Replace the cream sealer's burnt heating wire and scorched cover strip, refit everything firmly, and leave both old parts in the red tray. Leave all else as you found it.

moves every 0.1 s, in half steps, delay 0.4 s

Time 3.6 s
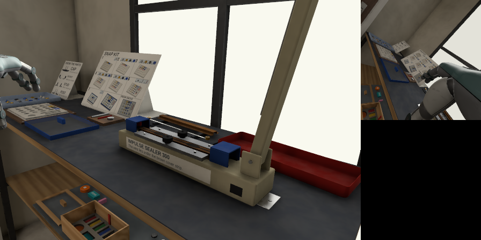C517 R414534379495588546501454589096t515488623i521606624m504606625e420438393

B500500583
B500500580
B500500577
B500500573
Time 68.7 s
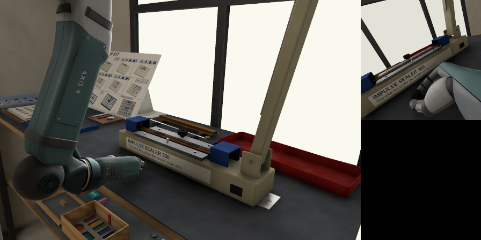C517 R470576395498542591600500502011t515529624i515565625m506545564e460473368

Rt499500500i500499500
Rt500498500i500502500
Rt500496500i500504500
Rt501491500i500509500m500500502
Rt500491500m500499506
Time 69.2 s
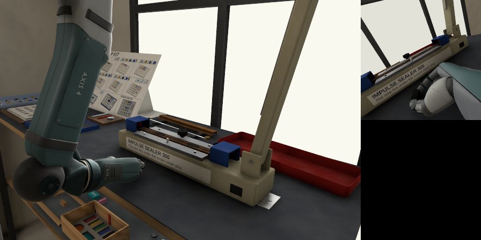C517 R470576395498542591600500502011t515529624i515566625m506545564e461473368

Rt500494500m500500506
Rm500500506
Rm500500505
Rm500499504
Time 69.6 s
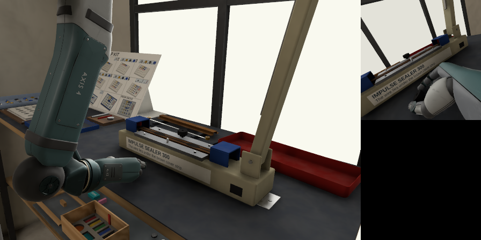C517 R470576395498542591600500502018t515524624i515570625m506545564e461473368

hold
hold
R500488500
R500474500
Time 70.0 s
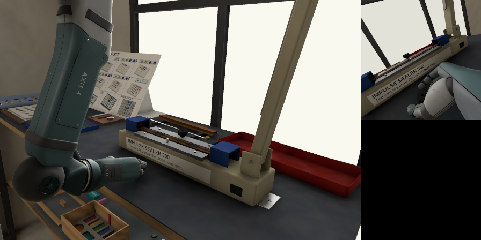C517 R470576395498542591600500502026t515519624i515575625m506544572e461473368

R500466500
R500464500
R500468500
R500472500
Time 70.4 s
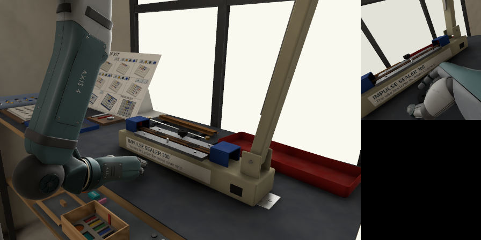C517 R470575395498542591600500502026t515518624i515575625m506543574e460472368

R500484500
hold
hold
R498482501
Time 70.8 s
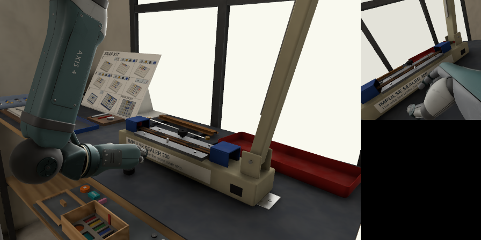C517 R470568395498542591600500502026t515518624i515575625m506543574e459464366

R501462502497500499500
R510440508487496494500
R516432514475492487500
R520444513455484479500
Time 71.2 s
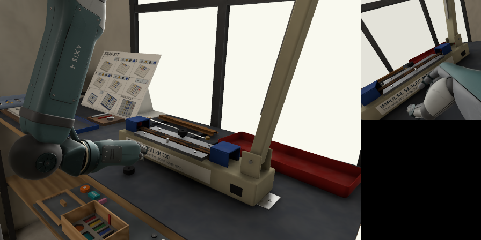C517 R470566395498542591600500502026t515518624i515575625m506543574e458462365

R525466513439474472500
R529478515431466471500
R532482517432460472500
R532484520433456474500
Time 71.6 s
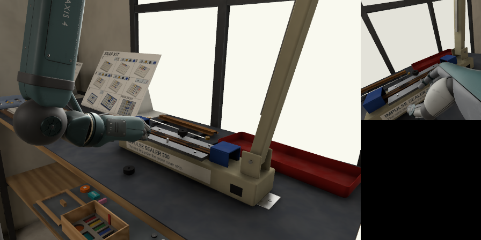C517 R472554396497554584600494507026t515518624i515575625m506543574e453446358

R532484520435452477500
R531486518440452481500
R527488516448454486500
R519492511462462489500
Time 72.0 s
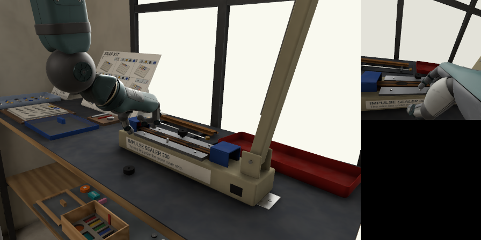C517 R479551398496587548591484538026t515518624i515575625m506543574e443427344

R513494509474472493500
R507498503486486497500
hold
R500500500
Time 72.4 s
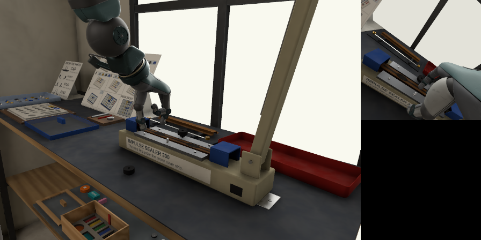C517 R485549401498600509571495570026t515518624i515575625m506543574e439423339

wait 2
Rt500497501i501504501m500500505
Rt500487502i503514502m499505523
Rt500477501i504523501m498528544
Rt500474498i506521499m499552544
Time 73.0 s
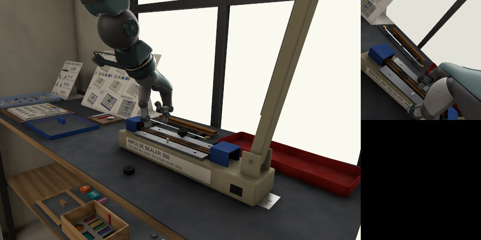C517 R486548401500600500564500577026t515518624i515575625m506543574e439423339

Rt500481497i506517497m499556528
Rm503539508
Rm502518500
hold
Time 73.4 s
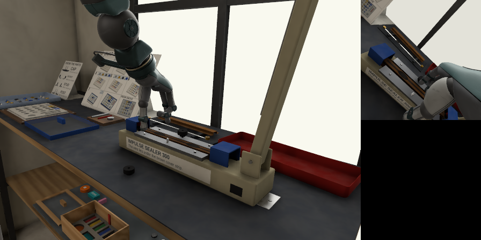C517 R486548401500600500564500577059t515501626i518594627m504556609e439423339

R501500502t500505501i501494501m500494500
R511502510t500517501i501488501m500488500
R524502523t500516501i500488500m500488500
R540504536500502500500t500513500i500493499m500488500
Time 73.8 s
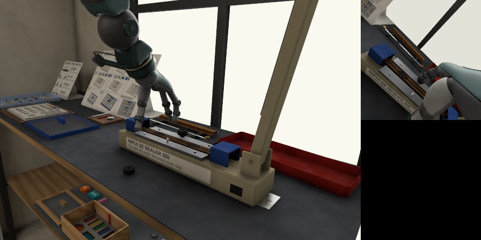C517 R486548401500600500564500577096t515488623i523605624m506605625e439423339

R551504546t500512500i500492499m500488500
R556504550500502500500t500514500i500488500m500488500
R554504546t500513500i500488500m500488500
R539506534502502499500t500509500i500488500m500489500
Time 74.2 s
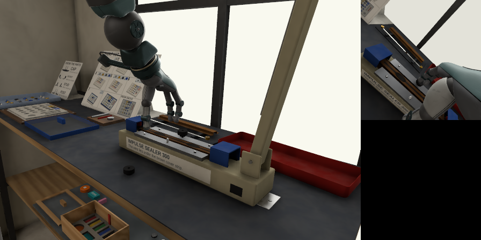C517 R490549404500600500564500577075t515503624i524592626m506594625e440424340

R523506521t500502500i500495500m500495500
R511504510t500502500i500495500m500496500
Rt500500499i500499500
Rt500505499i500497499m500496499
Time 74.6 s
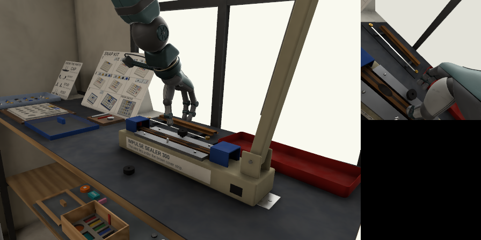C517 R501550414500600499565501576047t515517624i524580625m506579625e446430346

Rt500501500i500499500m500499500
R500502500i500498500
R500512500t500501500m500499500
R500526500t500499500i500499500m500501500
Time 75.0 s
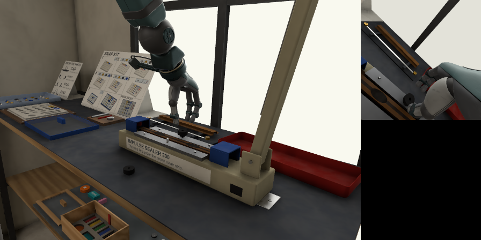C517 R503551416500600500566500575039t515520624i524575625m506574625e448433348

R500530500
R500530500t500499500m500501500
R500526500
R499520498
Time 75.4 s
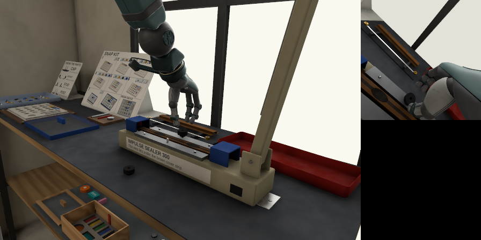C517 R503552416500600500566500575036t515521624i524573625m506572625e448433348

R499512498
hold
R500500500
hold
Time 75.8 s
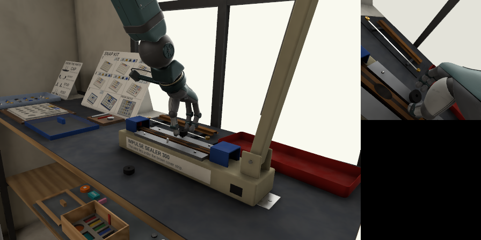C517 R503558416500600500566500575037t515521624i524573625m506573625e450437351

Rt500504500i500495500m500495500
hold
Ri500495500m500495500
Rt500503500i500495500m500495500
Rt500503500i500495500m500495500
Ri500495500m500495500
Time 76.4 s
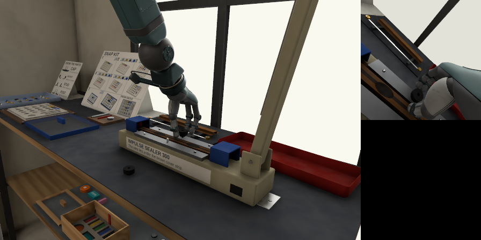C517 R503559416500600500566500575036t515521624i524572625m506572625e451437351

Rt500503500i500497500m500495500
Rt500499500i500501500m500495500
Rt500501500i500498500m500499500
Rt500506499i499495499m500498499
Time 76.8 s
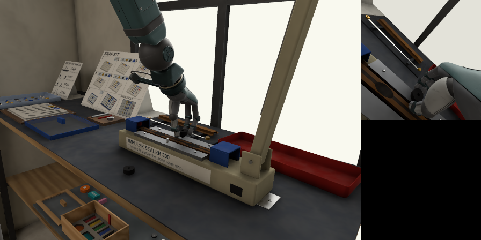C517 R503559416500600500566500575025t515526624i524565625m506565625e451437351

Rt501511497i499493498m500496497
Rt500509498m500496498
Rt501509498i499494498m500496498
hold
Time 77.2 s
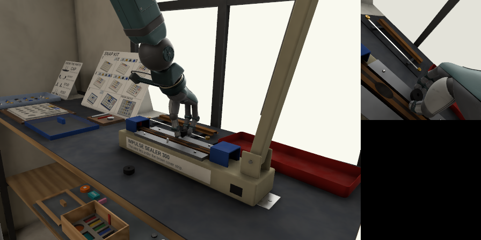C517 R503559416500600500566500575023t515526624i524565626m506562626e451437351

Rt501509498i499493498
Rm500495498
Rt501510498
hold
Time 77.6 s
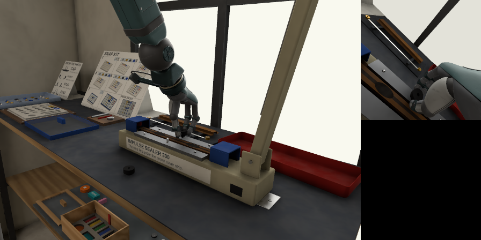C517 R503559416500600500566500575020t515528624i524563625m506562625e451437351

R500492500t501511497
R500486500
R500482500i499492498
R500482500
R500480500
R499476498
R500482500
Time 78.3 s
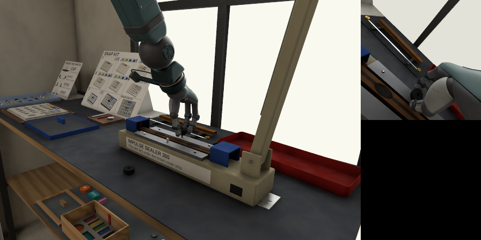C517 R503558416500600500566500575019t515528624i524563625m506562625e450437351

Rt502513497
hold
Rm499495498
R498498497i498492497m499494498
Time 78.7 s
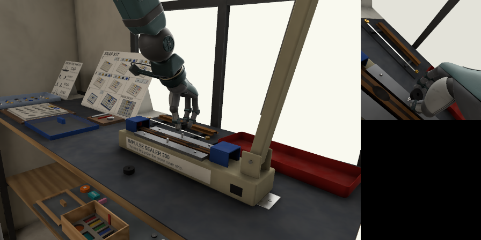C517 R503554416500600500566500575019t515528624i524563626m507561625e449434349

R492494484t501513496
R487492468500502500500
R477492441500504500500
R467498419500506500500
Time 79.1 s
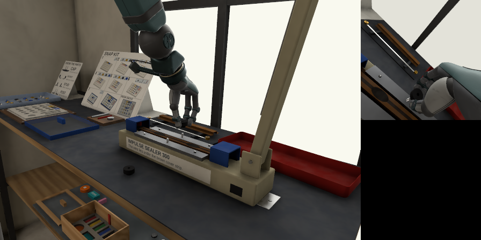C517 R503553416500600500566500575019t515528624i524563626m506561625e449434348

R463500405500508500500
R462504403498510501500
R464520411498508501500
R471540421498508501500
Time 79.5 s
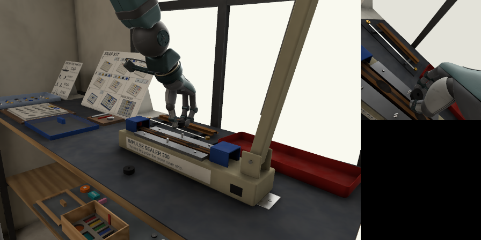C517 R500552409500600500567500574019t515528624i524563625m506561625e447430345

R482564450
R492582477
R500584493
R501572497
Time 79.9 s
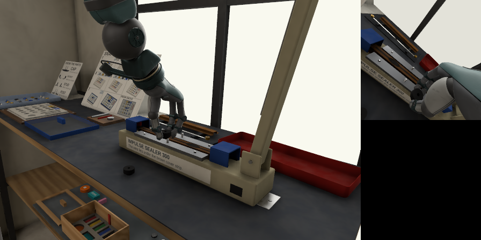C517 R492553390500600500571499570019t515528624i524563625m506561625e443424337

R500550500
R500530500
R500514500
hold
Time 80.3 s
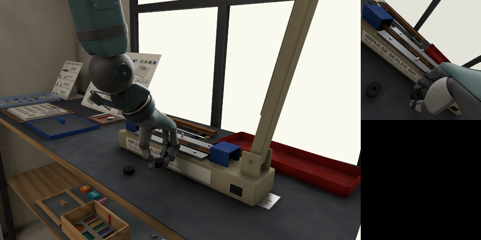C517 R489569383500600500573500568019t515528624i524563625m506561625e451432343

Rt501514496m500496498
hold
Rt501510498i499494499m500497499
Rt500503499i500498499m500499499
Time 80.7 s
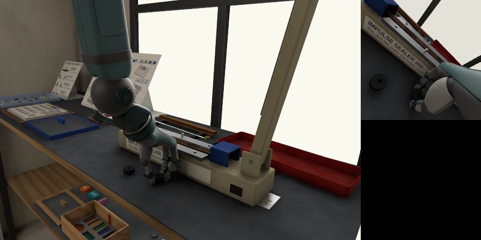C517 R489576383500600500573500568019t515528624i524563625m506561625e456438347

Rt500499500i500501500m500501500
Rt500497500i500503500m500503500
Rt500495500i500505500m500505500
Rt500492500i500509500m500511500
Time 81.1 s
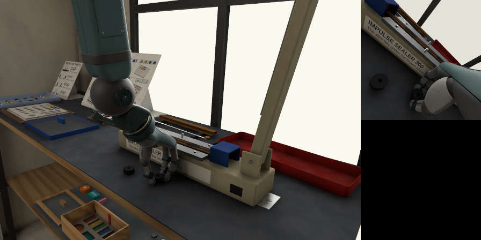C517 R489576383500600500573500568019t515528624i524563625m506561625e456438347

Rt500495500i500507500m500509500
Rt500498500i500504500
hold
Rm501500500
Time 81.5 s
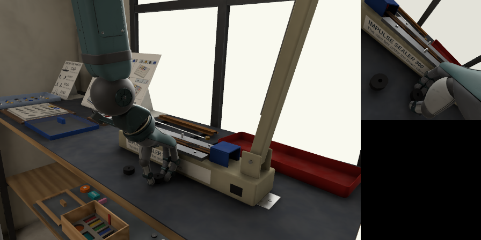C517 R489576383500600500573500568025t515525624i524566625m506564625e456438347

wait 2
R500482500
R500462500
R500440500
R500428500
